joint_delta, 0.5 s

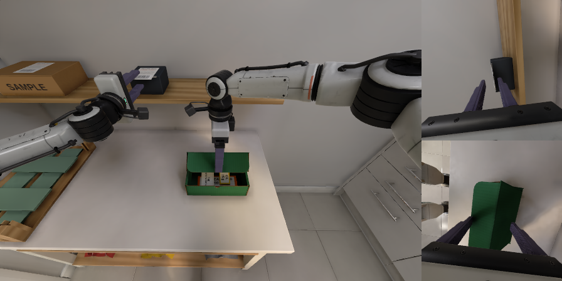R joints 101 7 -112 69 110 -77 -33, 516 -25 950, -5 0 -100, 100 0 -5, 110. L joints 68 56 -74 114 -7 -56 -5, 669 251 1162, 100 0 -4, -4 0 -100, 36. Torso joints 403. Base. Head 0 44. Camera 151 0 1376, 72 0 -69, 0 -100 0

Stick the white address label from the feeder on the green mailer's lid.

R462504471531468557529460 L479467505436434538533464 B500500500
